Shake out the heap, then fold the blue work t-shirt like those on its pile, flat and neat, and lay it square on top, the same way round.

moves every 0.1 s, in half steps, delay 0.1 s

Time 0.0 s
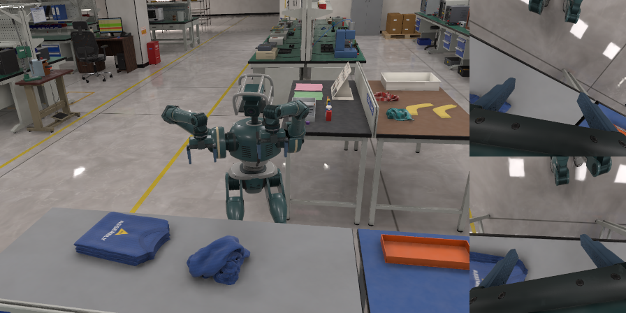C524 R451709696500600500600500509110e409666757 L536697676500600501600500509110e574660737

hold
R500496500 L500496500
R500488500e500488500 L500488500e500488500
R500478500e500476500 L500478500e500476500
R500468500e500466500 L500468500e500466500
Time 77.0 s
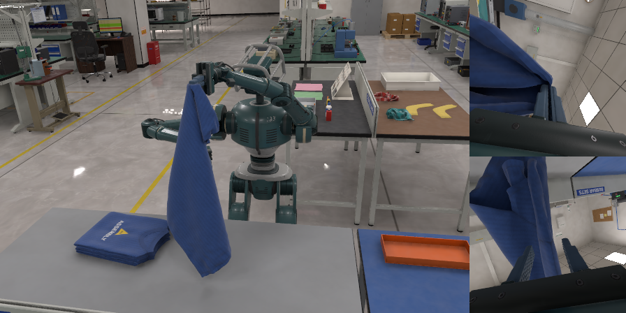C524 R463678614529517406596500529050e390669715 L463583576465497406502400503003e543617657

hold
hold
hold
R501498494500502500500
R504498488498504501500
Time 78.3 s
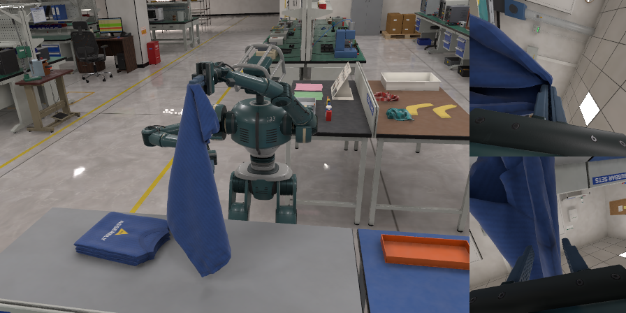C524 R465676602514511402599500514050e394673697 L463583576465497406501400503003e543617657

R504498481497508499500
R504498488e509494482
R501498494500502500500
hold
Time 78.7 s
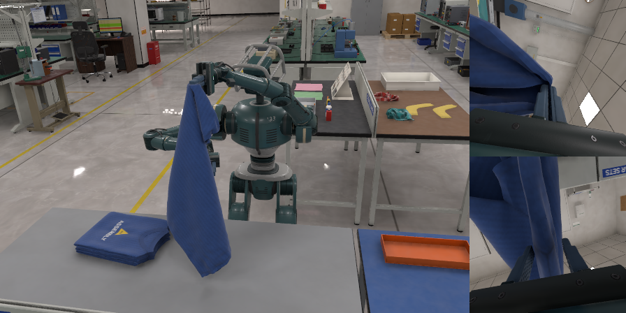C524 R466676597507509401600500507050e397674690 L463583576465497406502400503003e543617657

hold
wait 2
R500500500498500501460
R500500500498500501460
R500500500500500500460
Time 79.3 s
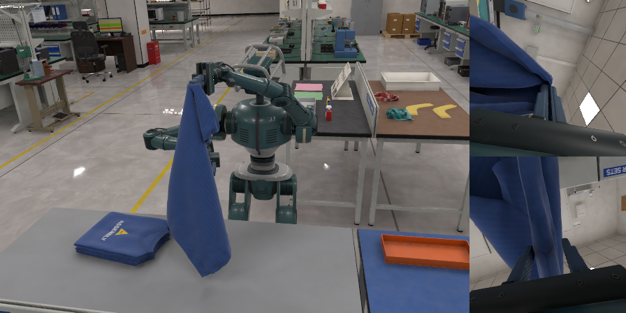C524 R466675597507509401600501507044e397674689 L463583576465497406502400503003e543617657

R500500500502500499464
hold
hold
hold
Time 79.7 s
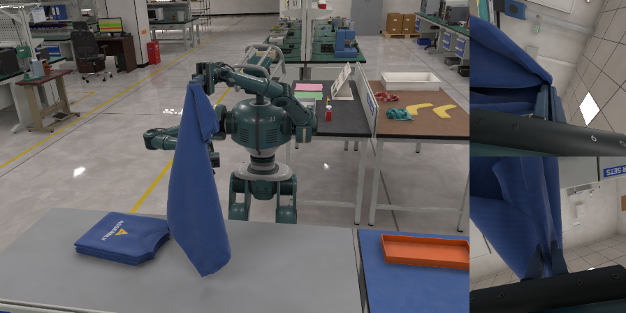C524 R466676597507509401600500507008e397674689 L463583576465497406502400503003e543617657

hold
hold
hold
hold
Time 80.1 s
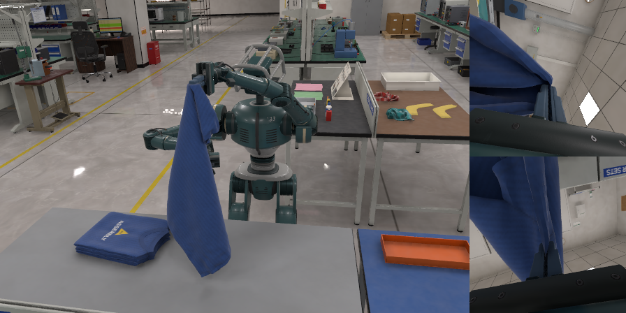C524 R466675597507509401600500507002e397674689 L463583576465497406502400503003e543617657

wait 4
R494494502498500504500 L507500500
R487486502498500508500 L516500502
R479476505499500513500 L527498501
R473468506498500518500 L534498501
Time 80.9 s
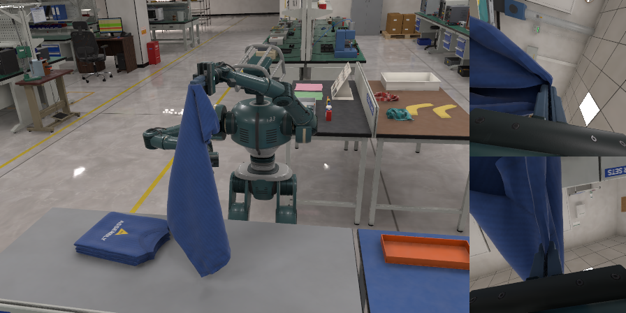C524 R465674597507509401600503507002e397673691 L464584576465497406502400503003e546616656

R467460505497500524500 L541498504502498499500
R463454506498500526500 L545498503
R463450506498498526500 L550498503
R466450506496498527500 L550498503e560482496
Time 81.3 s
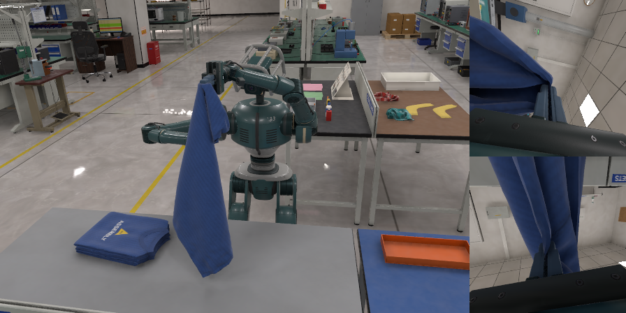C524 R458666598505508400598520507002e394668697 L473583577466498406501400502003e556613654

R467450505496500527500 L550498503502500499500
R469448504496500527500 L550498503
R473448503496500527500 L550498503
R476448504496500527500 L550498503
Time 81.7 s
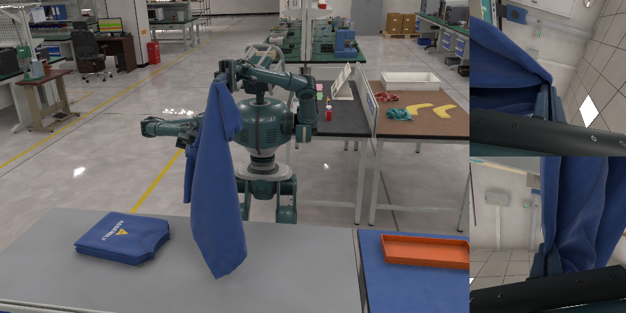C524 R451655599505506400592539507002e392663703 L484583578466498406501400502003e569609653

R481446503496500527500 L548498504
R482444502497498528500e499476513 L548498504502500499500
R487446502497498528500e499476510 L549498501
R491444501496500527500e503476501 L550496503
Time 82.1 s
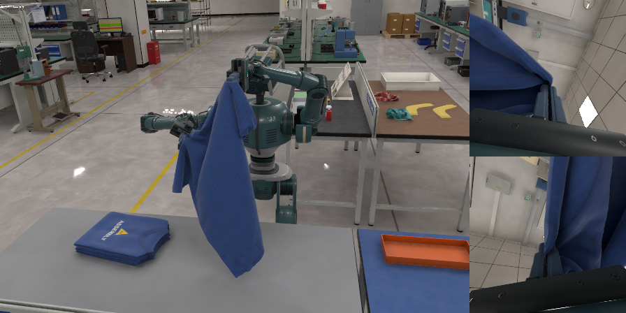C524 R446643600504505400582558506002e392659706 L495583579466499406500400501003e580609652

R496444501496500527500 L550496503
R498444501499500527500 L550498503502498499500
R500444500499502527500 L550498503e541500511
R502442499499502527500 L548498504
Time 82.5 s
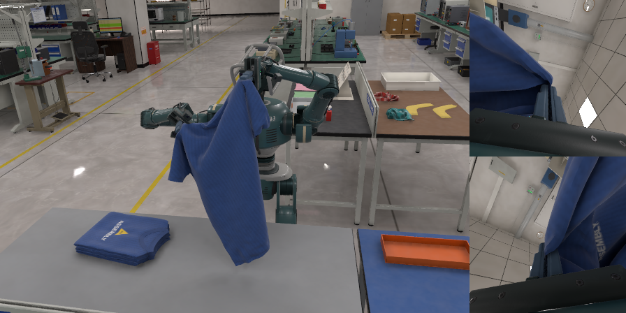C524 R445631600503503400568573505002e392654706 L506582579466500406500400500003e591609653

R503440501501502526500 L550498503502500499500
R503440501501500526500 L549496501502498499500
R504440499499500527500 L550496503
R506440498499502527500e517460489 L548498504
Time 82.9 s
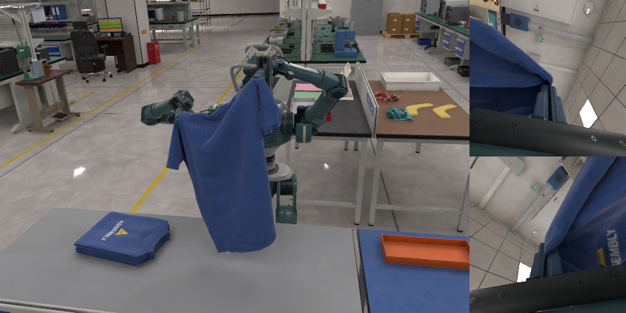C524 R445618600502504400552585504002e395648702 L517582580467501406500400499003e600610655

R509438499500502529500 L550496503502498499500
R511436498500502529500 L550496503e536506514
R511436498501500526500 L548496504e538506513
R513434498501500526500 L550496503e537510511
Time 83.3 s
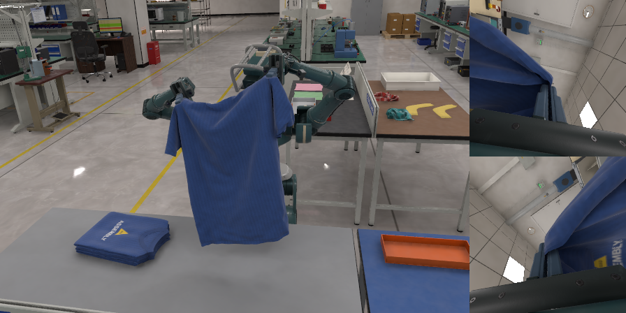C524 R447604599500504400532595503002e399639699 L528581581468502405499400498003e608612657

R518434498499502527500 L552496501502498499500
R519434497499502527500 L550498503
R519440497500502524500 L543496503
R518450498499500520500 L536496503
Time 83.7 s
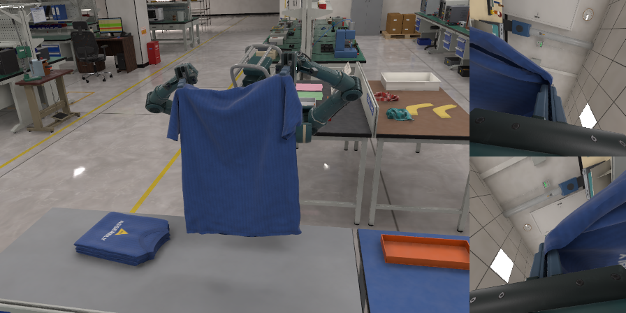C524 R450589599498504400513599504002e405630696 L539581581469503405499400498003e616615660

R515462497498500516500 L526498502
R511474498499500510500 L518498502502498499500
R504486499499500506500 L510498501
L503498501500500500500
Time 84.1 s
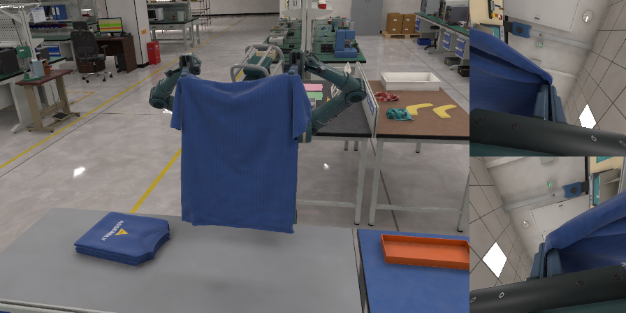C524 R454581598497504400501600504002e410624693 L545580582469503405498400497003e620617661

hold
hold
R500500500
hold
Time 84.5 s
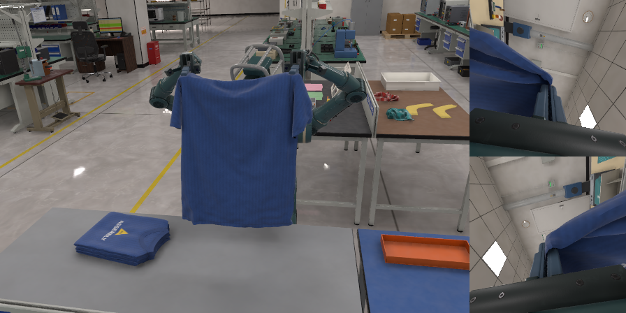C524 R454580598497503400500600503002e410624693 L545580582469503405498400497003e620617661

hold
hold
hold
L500500500
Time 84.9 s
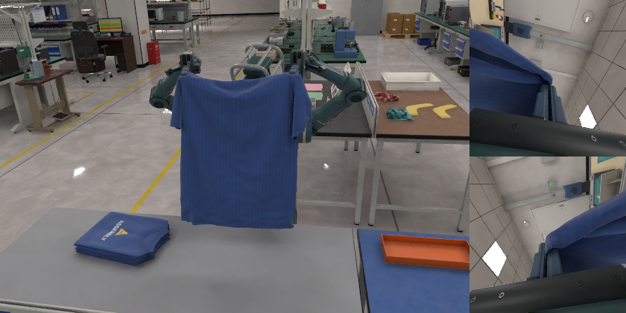C524 R454580598497503400500600503002e410624693 L545580582469503405498400497003e620617661

hold
hold
hold
hold
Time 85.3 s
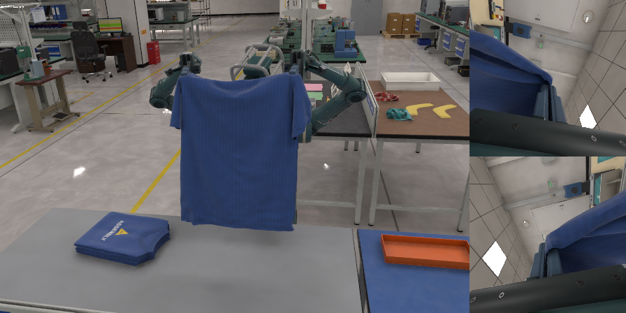C524 R454580598497503400500600503002e410624693 L545580582469503405498400497003e620617661

hold
hold
hold
hold
